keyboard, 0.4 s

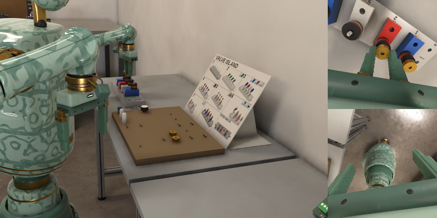R -177 338 729, 0 100 0, -55 0 -83, 110. L -173 430 1727, 1 100 1, -59 0 81, 24. Base. Camera 520, 1 34 94, 100 -3 0

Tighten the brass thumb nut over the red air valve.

L> e38 x24
